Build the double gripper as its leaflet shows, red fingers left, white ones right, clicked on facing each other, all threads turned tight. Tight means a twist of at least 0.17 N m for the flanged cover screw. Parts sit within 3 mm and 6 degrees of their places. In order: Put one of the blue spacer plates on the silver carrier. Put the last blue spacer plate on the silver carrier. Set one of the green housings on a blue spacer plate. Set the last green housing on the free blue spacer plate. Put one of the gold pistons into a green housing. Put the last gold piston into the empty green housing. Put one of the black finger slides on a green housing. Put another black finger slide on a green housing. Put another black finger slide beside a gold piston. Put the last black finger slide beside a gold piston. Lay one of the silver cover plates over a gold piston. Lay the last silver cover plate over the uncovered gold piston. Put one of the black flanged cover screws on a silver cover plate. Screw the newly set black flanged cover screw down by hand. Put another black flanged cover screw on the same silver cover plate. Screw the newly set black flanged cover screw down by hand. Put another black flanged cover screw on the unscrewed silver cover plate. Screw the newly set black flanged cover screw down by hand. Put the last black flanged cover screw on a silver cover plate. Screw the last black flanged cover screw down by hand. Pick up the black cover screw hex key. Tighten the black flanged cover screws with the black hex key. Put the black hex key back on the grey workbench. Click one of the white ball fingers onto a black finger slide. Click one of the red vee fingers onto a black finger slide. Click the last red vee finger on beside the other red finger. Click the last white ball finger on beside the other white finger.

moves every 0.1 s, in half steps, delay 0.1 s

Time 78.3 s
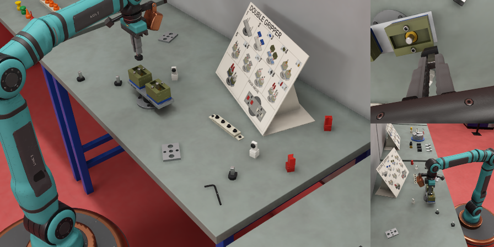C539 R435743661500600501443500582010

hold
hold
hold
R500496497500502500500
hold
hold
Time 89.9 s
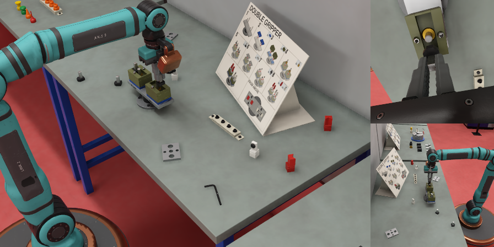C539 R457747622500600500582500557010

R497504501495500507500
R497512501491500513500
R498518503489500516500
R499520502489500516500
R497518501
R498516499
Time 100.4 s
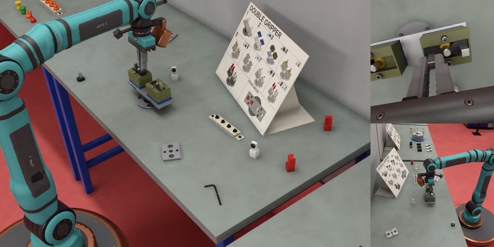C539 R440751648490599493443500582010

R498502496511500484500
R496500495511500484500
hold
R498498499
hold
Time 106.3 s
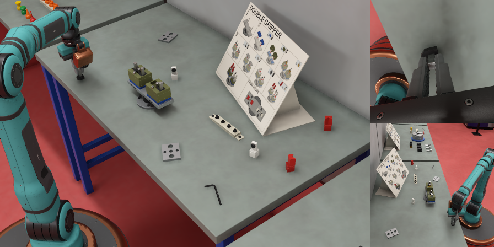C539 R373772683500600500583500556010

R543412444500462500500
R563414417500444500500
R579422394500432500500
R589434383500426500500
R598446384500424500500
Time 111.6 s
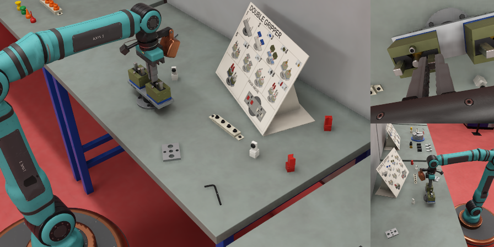C539 R450753632500600500444500583010

R498500499500500500510
R498500499500500500504
hold
hold
R498494499
R498476499
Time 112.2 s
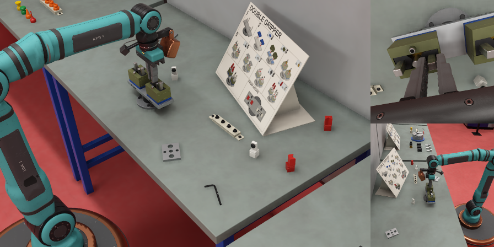C539 R450754632500600500444500583014

R499458494
R505450472500492500500
R510456442500480500540
R518476403500462500540
R525498375500448500540
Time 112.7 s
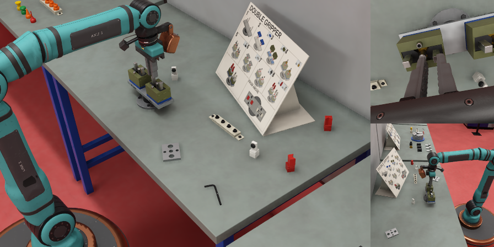C539 R450747629500600500441500581015

R528518355498438499539
R530532349499434499500
R530542349499432498500
R530548350499430498500
R529552353499430498500
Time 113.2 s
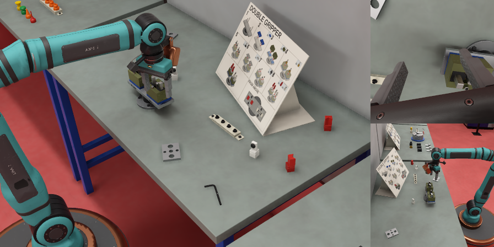C539 R456750602500600501414500551076

R527556355497430499500
R526564362497432499500
R524572371498436499500
R518572400498450500500
R512562433498468500500
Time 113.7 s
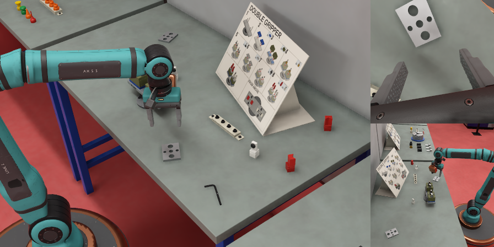C539 R462762574500600501400500505076

R507542466498484500500
hold
hold
hold
hold
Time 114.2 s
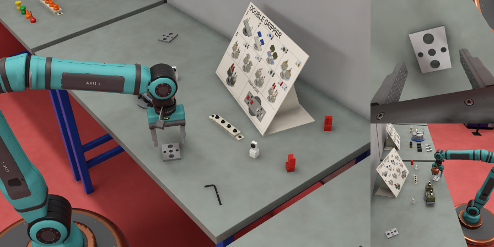C539 R464771565500600500400500491076

R498518500
R498538502
R498548502500498500500
R498544502
R500532500
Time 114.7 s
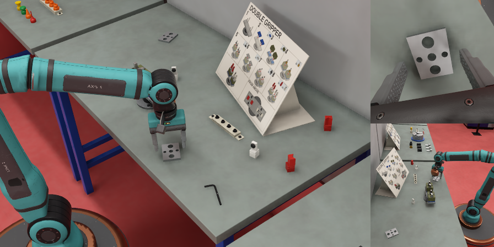C539 R464776565500600500400500491076

R498524500
hold
R498506500
hold
R498498500500500500460
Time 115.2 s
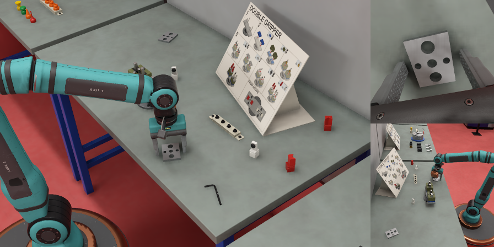C539 R464781565500600500400500490076

R498498500500500500460
R498498500500500500460
R498498500500500498490
R498498500500500498490
R498498500500500500490
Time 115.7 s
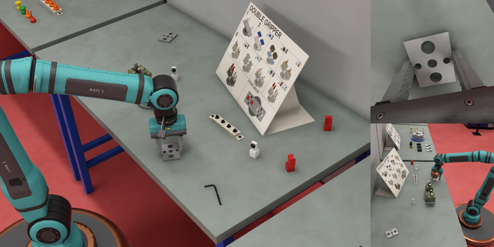C539 R464781565500600500400500490056

hold
hold
hold
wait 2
R498480498
R498460500
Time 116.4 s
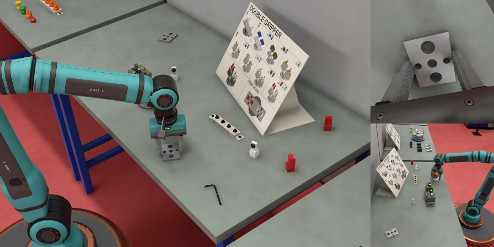C539 R464781565500600500400500490056

R497434508500496498500
R494416521500492498500
R489400549500482500500
R485390577500476500500
R482392602500470500500
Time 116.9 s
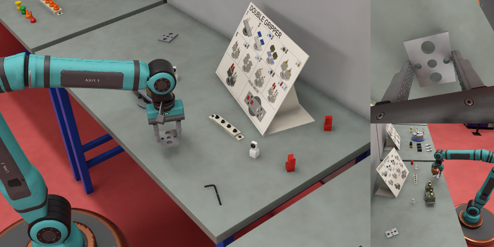C539 R463767570500600500401500485056

R479402620500468500500
R475416632502466500500
R473428638502466501500
R473444645502466501500
R472460650502468501500
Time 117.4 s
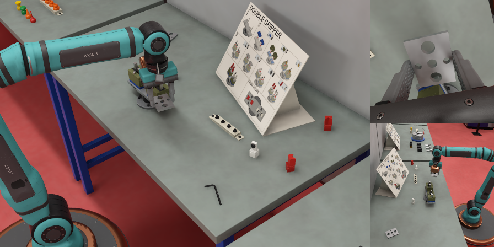C539 R459749594501600499407500463056

R472480653502468501500
R474496647502470501500
R476510621502476501500
R482518589502484501500
R489516550
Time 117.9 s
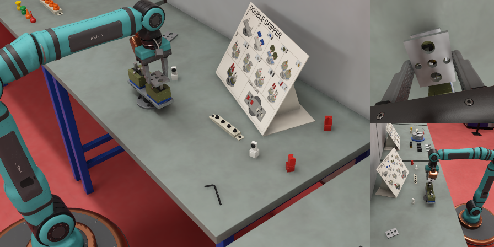C539 R454746622501600499416500445056

hold
hold
hold
hold
R498504499
R498510499
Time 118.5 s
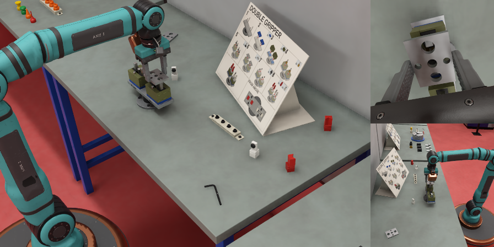C539 R453748627500600500418500443056

R498516499
R498518499
R498516499
R498516499
R498516499
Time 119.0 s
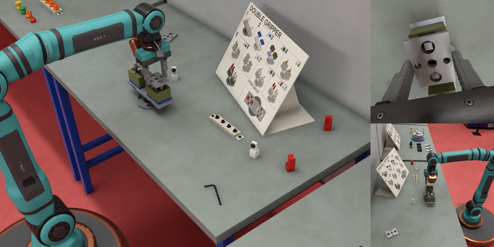C539 R453751627500600500418500443056

R498518499
R498518499
R498516499
R498510499
hold
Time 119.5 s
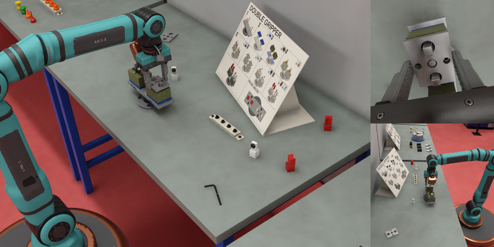C539 R453755627500600500418500443056

hold
hold
R498500499
R498504499
hold
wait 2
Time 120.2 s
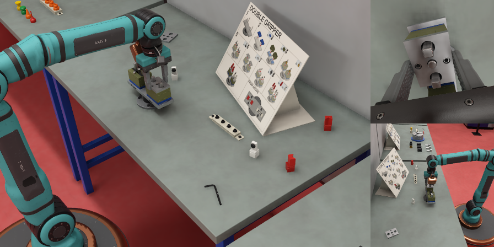C539 R453756627500600500418500443056

R498502499500500500520
hold
hold
hold
R498490499
R498476499
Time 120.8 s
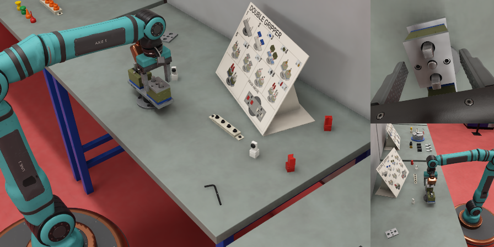C539 R453757627500600500418500443076

R499456512500502500500
R500438532501506498500
R501438569500514500500
R501452609500526500500
R503474643500536500500
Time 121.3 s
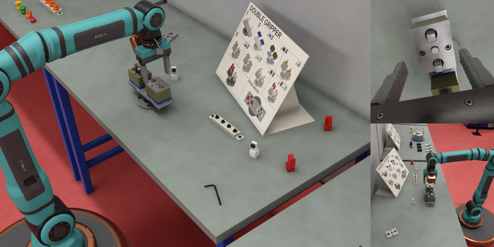C539 R453749631500600500416500446076

R504494661500542500500
R502506666500544500500
R503514668502544501500
R502520668502544501500
R502524666503544499500
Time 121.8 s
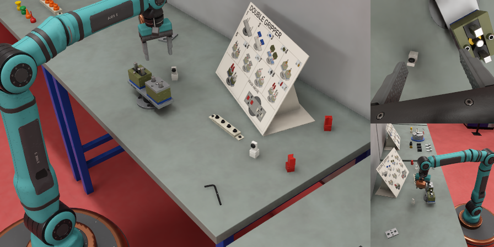C539 R454747661500600499405500470076

R502526665502544499500
R502528665502544498500
R504530666502544500500
R504530667502544500500
R505530666502544500500
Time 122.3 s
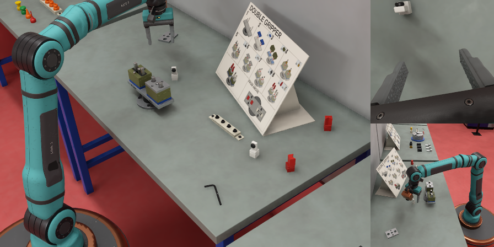C539 R455752695500600499400500500076

R503530666502544500500
R505532665502544500500
R505534664502544500500
R506540660502544500500
R504548656502544499500
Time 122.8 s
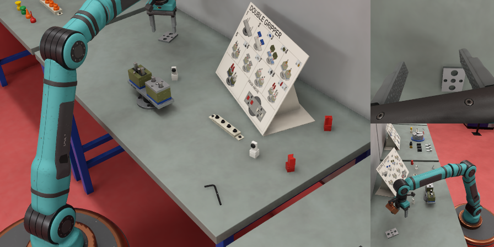C539 R456758728500600499405500531076

R502554632502536499500
R501558597502524499500
R501546556
R500526523
R500510507
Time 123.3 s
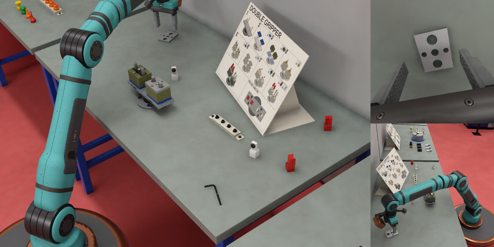C539 R457769753501600500414501551076

R500502500501500502500
hold
hold
R501518497
R500536496
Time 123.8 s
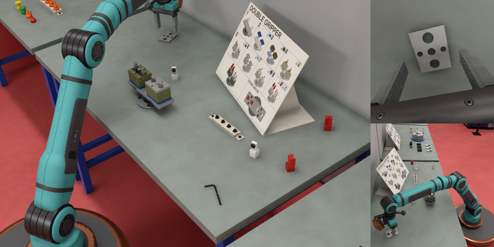C539 R457771755500600500414500552076

R500546496
R501542497
R500530496
R499522498
hold
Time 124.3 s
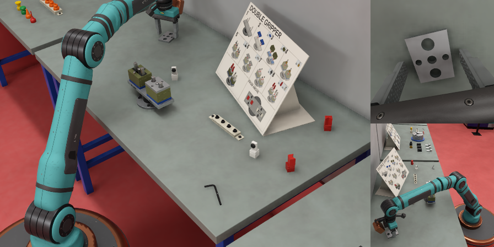C539 R457779755500600500414500552076

R499504498
hold
R501496497500500500460
R501496497500500500460
R501496497500500500460
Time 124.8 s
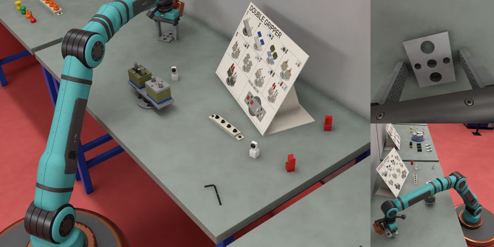C539 R457781755500600500414500552076

R499498498500500500460
R498498497500500500490
R498498497500500500490
R498498497500500500490
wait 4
R501480497
R500460496
R497432479502510499500
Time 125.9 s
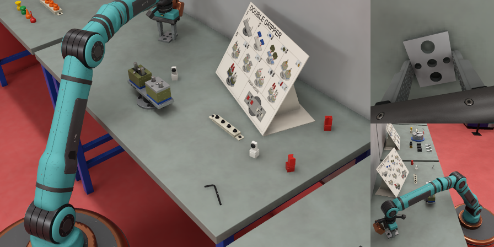C539 R457781754500600500414500552056

R489414455502524499500
R481406415502550499500
R475410382500572500500
R470422355498586501500
R467434341499592501500
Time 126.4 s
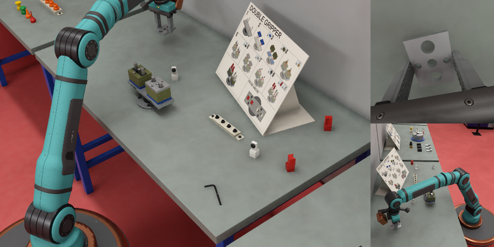C539 R455766744500600501427500569056

R465444334500594500500
R465450332498596499500
R464452332498596499500
R465452331498596499500
R466454331500596500500
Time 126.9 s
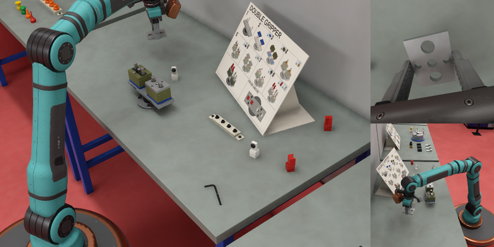C539 R448755712500600501485499599056

R463456331500596500500
R464462329500596500500
R463468330498594500500
R465478329498594501500
R466488335498590501500
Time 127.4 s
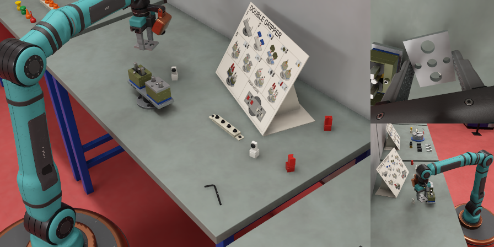C539 R441747679501600501549499587056

R471504362498568501500
R478514398499542501500
R487516440
hold
R498502489500502500500
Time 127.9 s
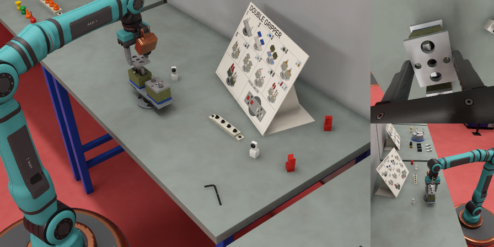C539 R436747653500600500582500558056

hold
hold
hold
R500504500
R500510500
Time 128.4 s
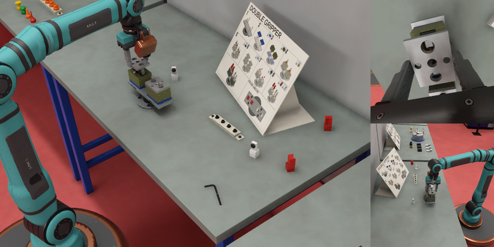C539 R436748652500600500582500557056

R501514498500502500500
R499516497
R499516497
R498516499
R498516499
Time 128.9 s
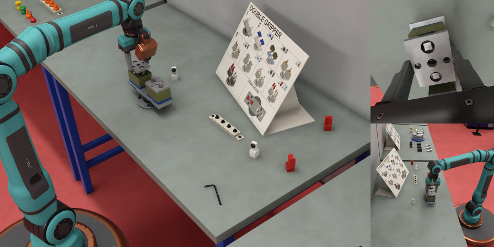C539 R436751652500600500583500556056

R498516499
R498516499
R499516497
hold
hold
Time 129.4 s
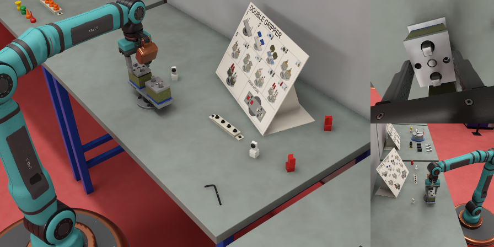C539 R436755652500600500583500556056

hold
R498498499
hold
hold
R498500499
R498504499
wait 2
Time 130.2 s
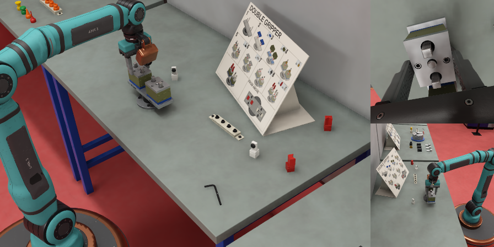C539 R436756652500600500583500556056

hold
R499502497500500500520
hold
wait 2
R497488498
R498474499
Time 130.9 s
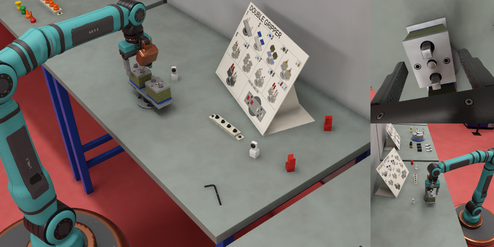C539 R436757652500600500583500556076

R507456493500490500500
R523442480500476500500
R549442461500450500460
R573452442500422500460
R592468429500400500464
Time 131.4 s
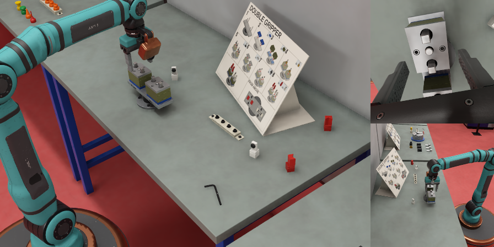C539 R439749650500600500576500565061

R603484423500386500500
R607494419499382498500
R607504418499382498500
R605510418499382498500
R606516419500382498500
